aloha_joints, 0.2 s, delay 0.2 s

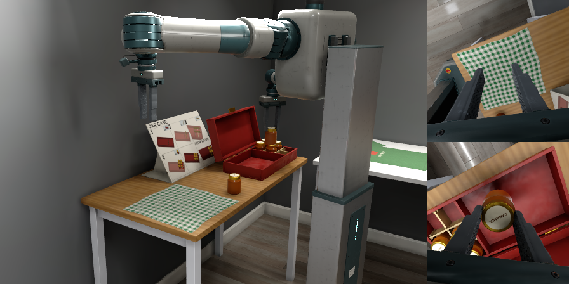R joints 61 63 -88 123 -114 77 -94, 449 -333 219, 0 1 -100, 41 91 1, 51. L joints 109 82 -113 126 -91 85 -48, 428 451 397, 0 0 -100, 100 -3 0, 46. Torso joints 936. Base. Camera -736 1334 700, 66 -70 -26, -72 -69 1
[1.903, 1.431, -1.980, 2.205, -1.585, 1.476, -0.837, 0.36, 1.066, 1.103, -1.529, 2.140, -1.989, 1.347, -1.647, 0.40, 0.936, 0.000, 0.000, 0.000]

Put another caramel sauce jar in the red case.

[1.902, 1.430, -1.980, 2.204, -1.585, 1.476, -0.837, 0.36, 1.052, 1.253, -1.560, 1.915, -1.909, 1.179, -2.063, 0.30, 0.936, 0.000, 0.000, 0.000]
